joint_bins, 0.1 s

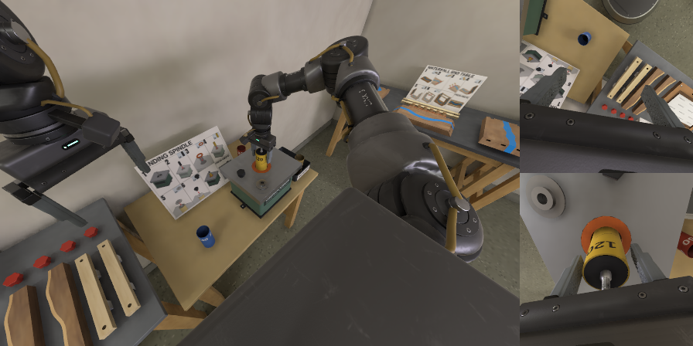R joints 106 46 -126 93 -65 10 -149, 535 -415 259, 0 -1 -100, 97 23 0, 68. L joints 151 2 -122 110 -40 48 -132, 404 29 543, 0 0 -100, -42 91 0, 110. Torso joints 810. Base. Camera 110 -51 783, 51 -42 -75, -64 -77 0

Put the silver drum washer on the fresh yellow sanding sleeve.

130 128 128 129 127 129 128 158 128 128 128 128 128 128 128 255 128 128 128 128
